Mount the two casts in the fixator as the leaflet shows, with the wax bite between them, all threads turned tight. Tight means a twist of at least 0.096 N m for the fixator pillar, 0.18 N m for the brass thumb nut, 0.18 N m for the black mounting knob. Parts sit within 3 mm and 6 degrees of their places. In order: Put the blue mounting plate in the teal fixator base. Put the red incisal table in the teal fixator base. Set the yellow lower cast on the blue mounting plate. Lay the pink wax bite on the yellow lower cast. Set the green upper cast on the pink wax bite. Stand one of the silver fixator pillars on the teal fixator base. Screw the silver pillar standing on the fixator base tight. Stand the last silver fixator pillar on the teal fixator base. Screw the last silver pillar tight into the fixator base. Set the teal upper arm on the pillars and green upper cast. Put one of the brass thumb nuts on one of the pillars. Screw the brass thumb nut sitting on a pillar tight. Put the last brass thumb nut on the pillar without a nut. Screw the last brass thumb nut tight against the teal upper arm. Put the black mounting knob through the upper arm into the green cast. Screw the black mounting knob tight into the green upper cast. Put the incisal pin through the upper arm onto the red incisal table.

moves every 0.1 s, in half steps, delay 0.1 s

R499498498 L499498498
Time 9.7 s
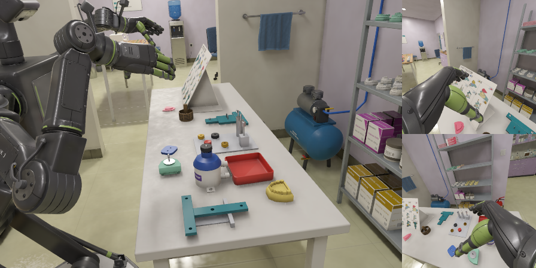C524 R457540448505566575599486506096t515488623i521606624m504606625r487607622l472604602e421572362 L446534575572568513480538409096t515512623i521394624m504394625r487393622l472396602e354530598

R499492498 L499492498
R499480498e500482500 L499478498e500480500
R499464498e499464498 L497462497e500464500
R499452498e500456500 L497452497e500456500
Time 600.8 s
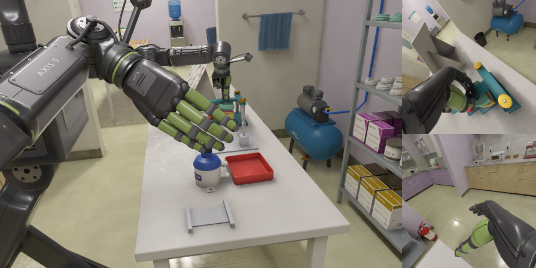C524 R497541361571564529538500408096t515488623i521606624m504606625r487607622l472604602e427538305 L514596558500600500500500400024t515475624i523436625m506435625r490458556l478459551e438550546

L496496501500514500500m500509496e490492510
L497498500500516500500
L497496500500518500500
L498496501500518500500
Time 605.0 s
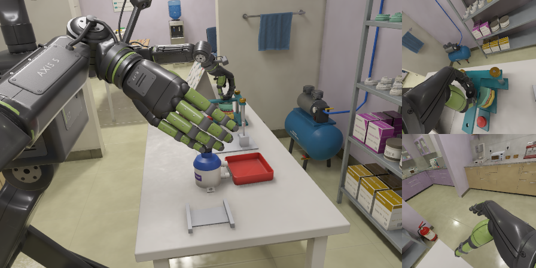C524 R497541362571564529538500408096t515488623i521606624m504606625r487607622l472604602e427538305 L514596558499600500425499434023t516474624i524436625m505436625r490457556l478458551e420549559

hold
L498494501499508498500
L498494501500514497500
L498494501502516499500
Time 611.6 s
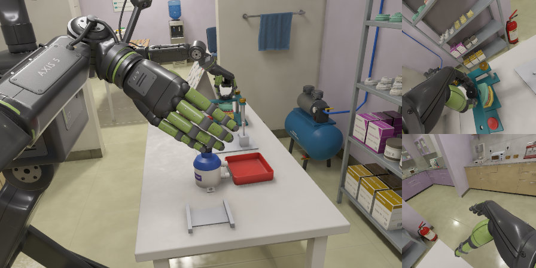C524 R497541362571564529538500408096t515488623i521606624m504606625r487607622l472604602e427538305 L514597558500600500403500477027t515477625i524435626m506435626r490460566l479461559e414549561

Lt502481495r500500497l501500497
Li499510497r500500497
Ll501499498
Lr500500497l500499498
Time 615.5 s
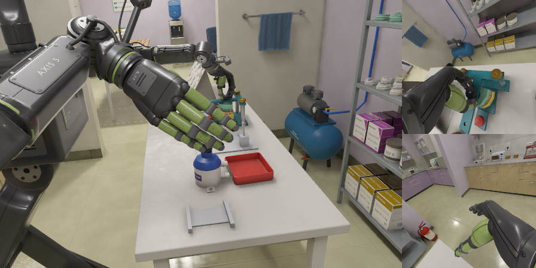C524 R497541362571564529538500408096t515488623i521606624m504606625r487607622l472604602e427538305 L514597558500600500431500427033t516479625i524430626m505431625r490457556l478458551e422549558

Lt499516500m501483500r500501503l501502505
Lr500499504l501501504
Lt500501500r500499504
Ll500500502
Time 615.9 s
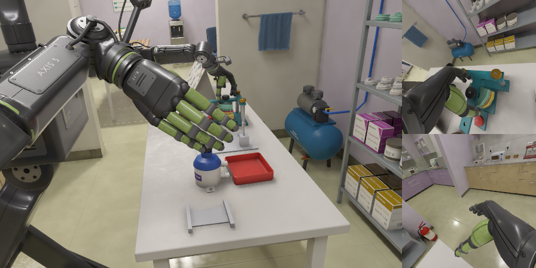C524 R497541362571564529538500408096t515488623i521606624m504606625r487607622l472604602e427538305 L514597558500600500431500427079t515500624i524406626m506406625r490459561l479461557e422549558

Lr500500502
L497498500500494500500l500500501
L497496500500480500500r500501501
L499496498500470500500
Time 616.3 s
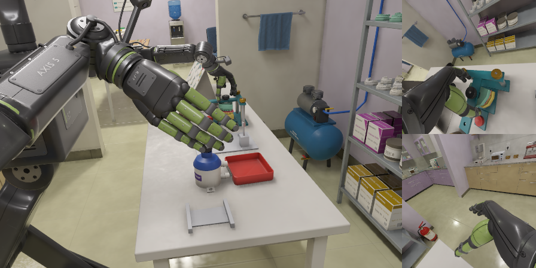C524 R497541362571564529538500408096t515488623i521606624m504606625r487607622l472604602e427538305 L514597558500600500433500426079t515500625i524406626m506406625r490458565l478461559e422549558

L499496498500466500500r500501501
L499498498500466500500
L499496498500468500500
L499496498500468500500
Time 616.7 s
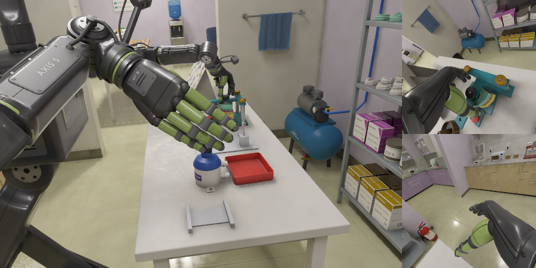C524 R497541362571564529538500408096t515488623i521606624m504606625r487607622l472604602e427538305 L514596558500600500453500412079t515500625i524406626m506406625r490460566l478461559e427549555

L499496498500468500500
L499498498500468500500
L499498498500468500500
L499498498501468502500e530496476
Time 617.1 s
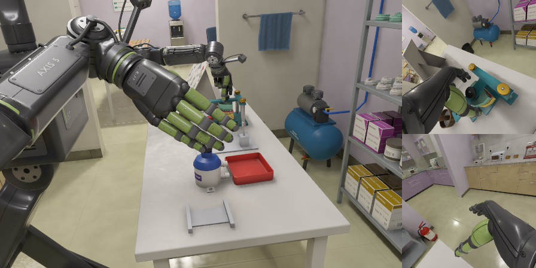C524 R497541362571564529538500408096t515488623i521606624m504606625r487607622l472604602e427538305 L514596557501600500476500403079t515500625i524406626m506406625r490460566l478461559e432550551

L497496500501468502500
L497496500500468500500
L497498500498468501500
L499498498500474500500
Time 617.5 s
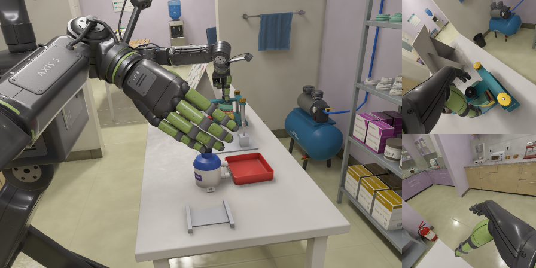C524 R497541361571564529538500408096t515488623i521606624m504606625r487607622l472604602e427538305 L514596557500600500500500400079t515500625i524406626m506406625r490460566l478461559e438549546

hold
L497498500500498500500
hold
hold
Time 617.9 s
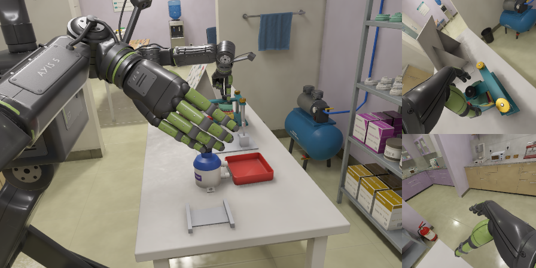C524 R497541362571564529538500408096t515488623i521606624m504606625r487607622l472604602e427538305 L514596557500600500512500401079t515500625i524406626m506406625r490460566l478461559e441549543

hold
L498498501
L497498503
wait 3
L497514503
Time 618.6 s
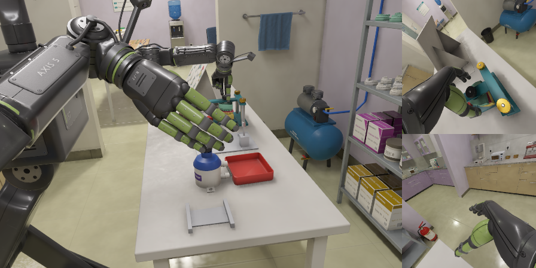C524 R497541362571564529538500408096t515488623i521606624m504606625r487607622l472604602e427538305 L514596557500600500512500401079t515500625i524406626m506406625r490460566l478461559e441549543

L495530504499500498500
L495536504
L497532503
L498518501
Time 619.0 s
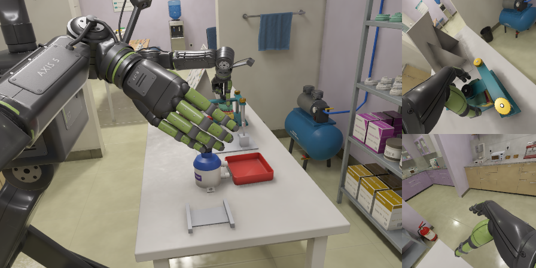C524 R497541362571564529538500408096t515488623i521606624m504606625r487607622l472604602e427538305 L514602558500600500512500401079t515500625i524406626m506406625r490460566l478461559e440552544

hold
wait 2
L497498500
Lt500496500i499504500m500505501
hold
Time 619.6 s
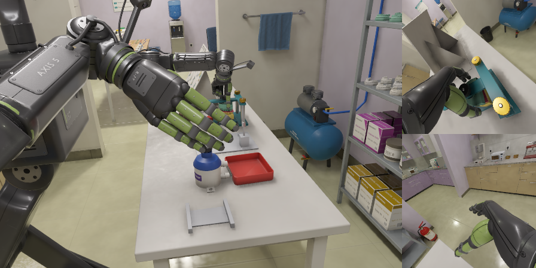C524 R497541362571564529538500408096t515488623i521606624m504606625r487607622l472604602e427538305 L514604558500600500512500401079t515500625i524406626m506406625r490460566l478461559e440553543

L497498500t500496500m500505500
Lt500496500i500504500m500505500
Lt500496500m500505500
Lt499496500i500504500m500505500
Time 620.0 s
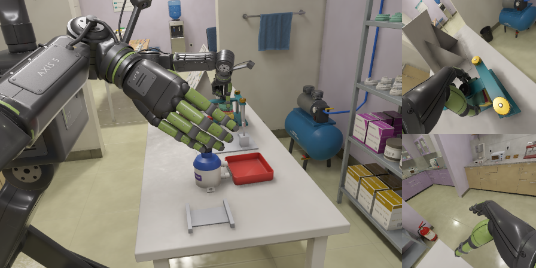C524 R497541362571564529538500408096t515488623i521606624m504606625r487607622l472604602e427538305 L514604558500600500512500401068t515495624i523412626m506414625r490460566l478461559e440553543

Lt500501500i500504500m500505500
Li500504500m500501500
Lt500495500i500501500m500502499
Lt500484500i500504500m500505499r500500498l500500498
Lt501475498i499508500m500510498r500500497l501500497
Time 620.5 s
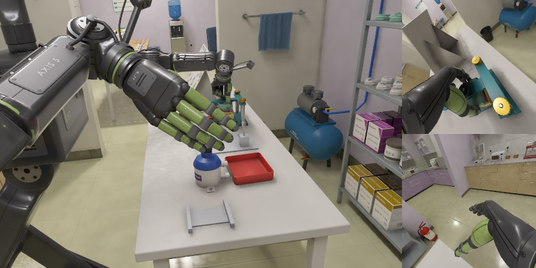C524 R497541362571564529538500408096t515488623i521606624m504606625r487607622l472604602e427538305 L514604558500600500512500401065t515496624i523415626m506417625r490460566l478461559e440553543

Lt501475498i499510500m500511498r500500497
Lt502475497i499511499m500512498r500500497l501499497
Li500512499r500500497
Lr500500497l500500498
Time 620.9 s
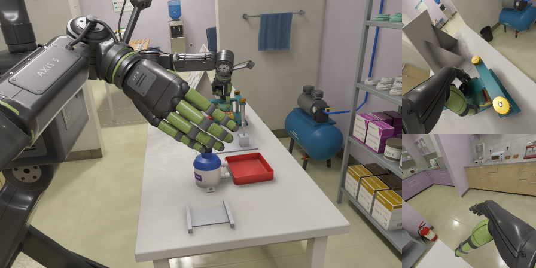C524 R497541361571564529538500408096t515488623i521606624m504606625r487607622l472604602e427538305 L514604558500600500512500401061t515492625i523415626m506417625r490460562l479460556e440553543

Lr500500497l500500498
hold
L498498501500496500500i499511499r500499497l500499498
L498498501500490500500
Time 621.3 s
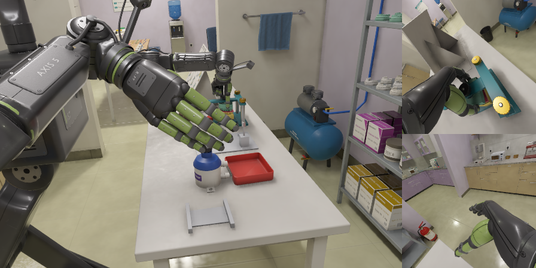C524 R497541361571564529538500408096t515488623i521606624m504606625r487607622l472604602e427538305 L514604558500600500512500401061t515493624i524415626m507417625r490460559l479460553e440553543

L500498500500486500500
L499498498500486500500r499499499l500499499
L497498500500486500500
L497498500500486500500t506475497r500499499
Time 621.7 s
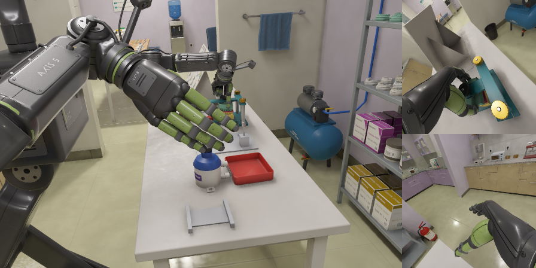C524 R497541361571564529538500408096t515488623i521606624m504606625r487607622l472604602e427538305 L514604558500600500520500402061t513493624i524416625m507417625r490459557l478459552e442553541

L497498500500486500500
L497498500500486500500
L497498500500488500500t507476497m499513497r499499500
hold
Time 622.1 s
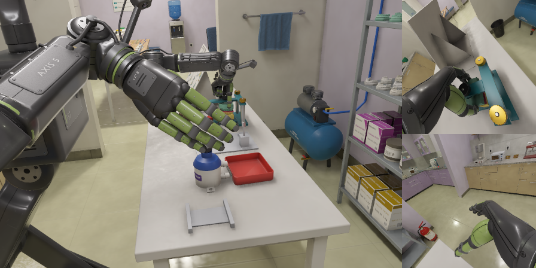C524 R497541361571564529538500408096t515488623i521606624m504606625r487607622l472604602e427538305 L514604558500600500530500405061t513492624i524416625m507417625r490458556l478458551e445553538

Lt508476498
hold
Lt509475498m498513498
L497498500499494498500
L499498498499492498500
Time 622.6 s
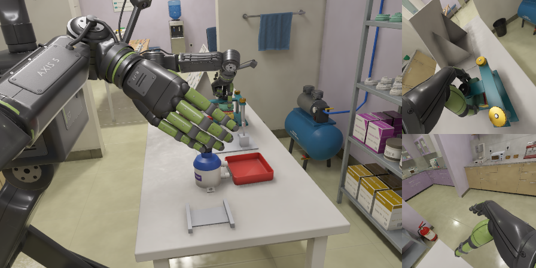C524 R497541362571564529538500408096t515488623i521606624m504606625r487607622l472604602e427538305 L514604558500600500531500405061t513493624i524416625m507417625r489457556l478458551e445553538

L499498498500490500500
L499498498500488500500t510475497i498511499e514488486
L499498498500490500500
hold
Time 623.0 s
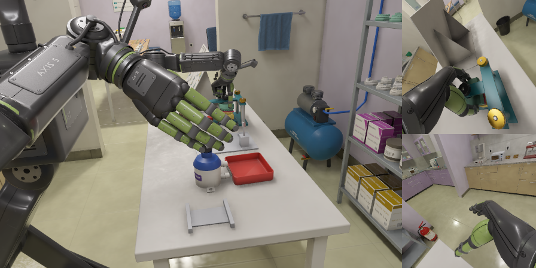C524 R497541362571564529538500408096t515488623i521606624m504606625r487607622l472604602e427538305 L514604558500600500537500407061t513492624i524415625m507416625r489457556l478458551e446552537

hold
Lt509482499i498508500m499510498
Lt503494500i499503500m500504500
Lt500501500i500499500m500499500
Lt500503500i500497500m500497500
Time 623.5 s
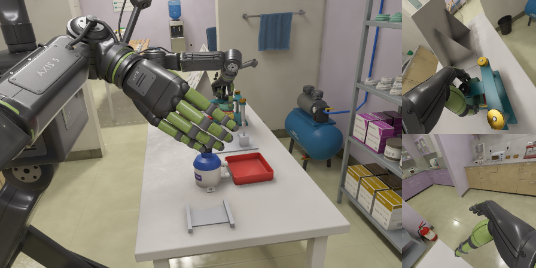C524 R497541362571564529538500408096t515488623i521606624m504606625r487607622l472604602e427538305 L514604558500600500538500407062t513492624i524415625m507416625r489457556l478458551e447552536

Lt501505500i500495500m500495500
Lt502507500i500493500m500492500r500501502l501502502
Lt502504500i500495500r500502506l500501503
Li500498500m499497500r500501504l501502506
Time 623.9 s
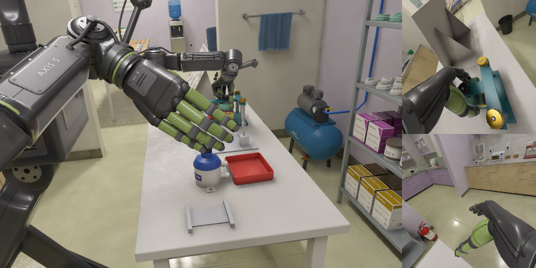C524 R497541361571564529538500408096t515488623i521606624m504606625r487607622l472604602e427538305 L514604557500600500539500408073t513498624i524409625m507410626r489458557l478459552e447552536

L496496501
L497488503m500501500r500500502l500500503
L498476501l500500502
L497462500r500500502
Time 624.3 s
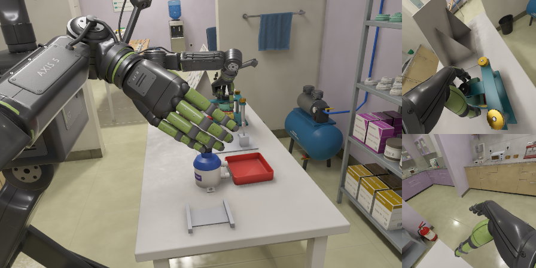C524 R497541361571564529538500408096t515488623i521606624m504606625r487607622l472604602e427538305 L514603557500600500539500408077t515499624i524407625m506407626r490459562l478461557e447551536

L497454500r500500502
L497468500r500500502l501500501
hold
Lr500500501
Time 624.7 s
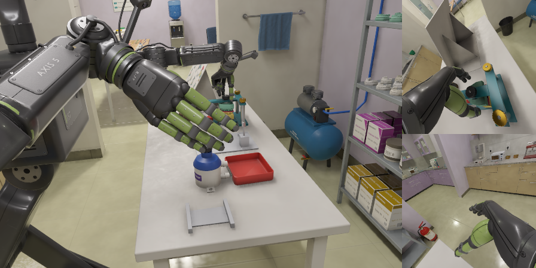C524 R497541361571564529538500408096t515488623i521606624m504606625r487607622l472604602e427538305 L514596557501600500539500408077t515499624i524407625m507407626r490459564l478461559e447548537

Lr500501501
L497500500500502500500t500494500i500506500m500506500r500501501
L496498501500510500500t500488500i500512500m500512500
L497498503500520500500t500488500i500512500m500512500
L497498503500524500500t500489500i500511500m500511500
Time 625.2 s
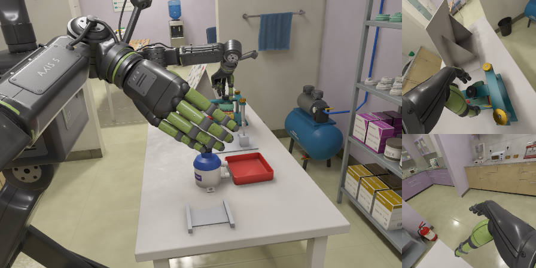C524 R497541361571564529538500408096t515488623i521606624m504606625r487607622l472604602e427538305 L514596557500600500536500407066t515494624i524413625m507413626r490460566l479461559e446548538

L497498503500524500500t500497500i500502500m500502499
L497498503500524500500t501490499i499505499m500505498r500500498l500500498
L496500501500524500500t500501500i500501500m500501500r500500501l500501500
L496500501500524500500t500493500i500505500m500505500r500500499l500500499
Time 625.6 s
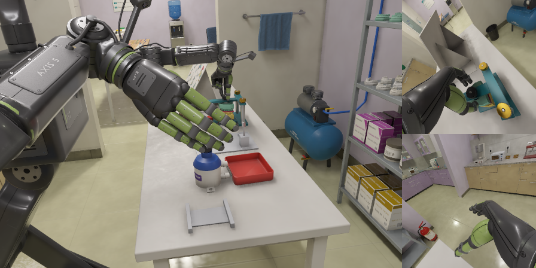C524 R497541362571564529538500408096t515488623i521606624m504606625r487607622l472604602e427538305 L514596558500600500518500402047t515484624i524422625m507422625r490460565l479461559e442549542

L496498501500522500500t500501500i500499500m500499500r500500501l500500501
L497498500500514500500t500491499i500504500m500503500r500500499l501500500
L497498500t500502500i500499500m500499500r500500501l501500501
hold
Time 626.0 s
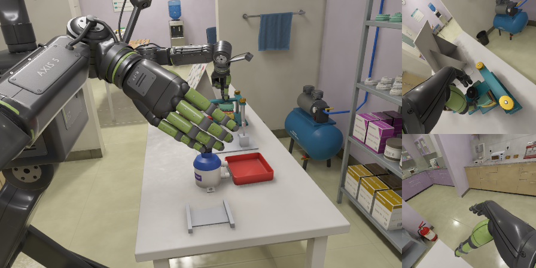C524 R497541362571564529538500408096t515488623i521606624m504606625r487607622l472604602e427538305 L513596558500600500503500400040t515479624i524425625m507425625r490460565l478461559e438549546

hold
L500500500t500496500i500505500m500504500
L501500502t500495500i500505500
Li500505500m500504500
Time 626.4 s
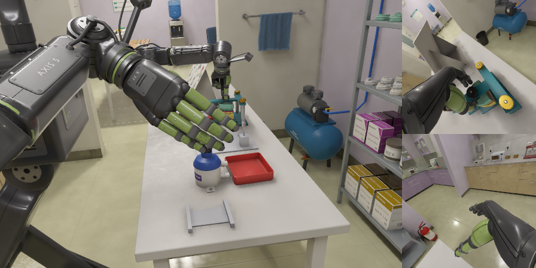C524 R497541362571564529538500408096t515488623i521606624m504606625r487607622l472604602e427538305 L514596558500600500503500400040t515481624i524426625m507425625r490460566l479461560e438549546

Lt500496500i500505500m500504500
L497498500i500505500m500504500
Lt500501500i500505500m500504500
Lt500502500i500505500m500504500
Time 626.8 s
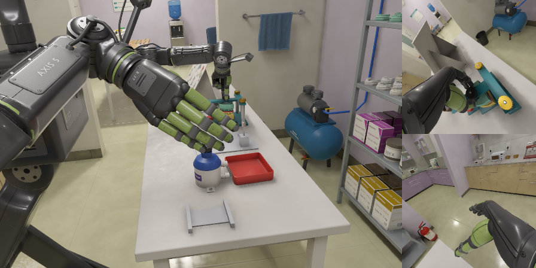C524 R497541362571564529538500408096t515488623i521606624m504606625r487607622l472604602e427538305 L514596558500600500503500400029t515476624i524433625m507431625r490460566l479461560e439549546

Li500499500m500504500
Li500499500m500504500
Lt500498500i500502500m499500500
Lt501492499i499506499m500502499r500500499l500500499
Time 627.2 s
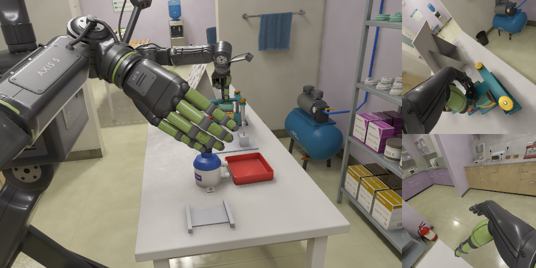C524 R497541362571564529538500408096t515488623i521606624m504606625r487607622l472604602e427538305 L514596558500600500503500400029t515478624i524433626m507435625r490460566l479461560e438549546

Lt501490498i499506498m500503498r500500497l500500497
hold
Lt500490498i499506499m500504499r500500497l501500497
Lt501489498i499507499m500505499r500500497
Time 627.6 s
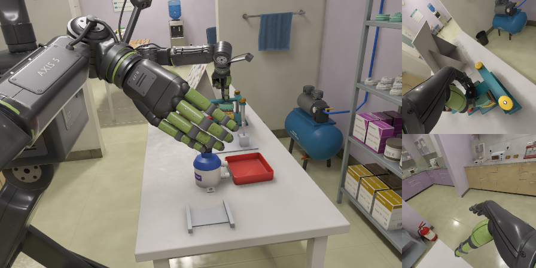C524 R497541362571564529538500408096t515488623i521606624m504606625r487607622l472604602e427538305 L514596558500600500503500400025t515475624i524435625m506435625r490460563l479461557e438549546

Ll501499498
L497498500500502500500t501488497i499508498m499506498r500500497l500499498
L497498500500508500500t501487497l500500498
L497498500500514500500r500499497l500500498
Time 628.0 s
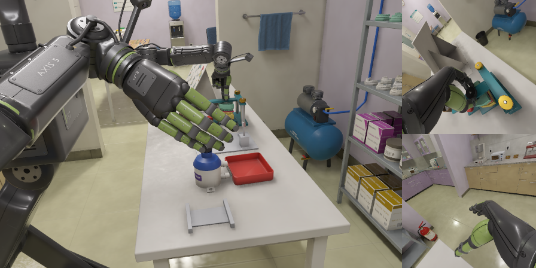C524 R497541362571564529538500408096t515488623i521606624m504606625r487607622l472604602e427538305 L514596558500600500501500400025t515475624i524435626m506435625r490460560l479460554e438549546

L497498500500516500500m500506498l500499498
L497498500499516498500
L497498500499518498500t499486496i499509497r500499498l500499499
L500498500500516500500t499483496i498511497m500507498l500499499
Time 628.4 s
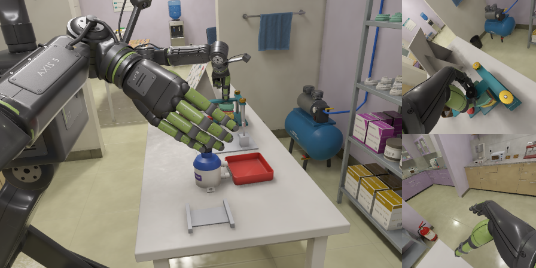C524 R497541362571564529538500408096t515488623i521606624m504606625r487607622l472604602e427538305 L514596558500600500489500401024t517475624i524435626m506436625r490459558l478459552e436550548

Lt498481495i498511496m500507497r500499499
Lr499498499
hold
Li499511497
L497498500500502500500t498476492i498514496m500510496
L497498500500510500500t499471490i498516495m500512495
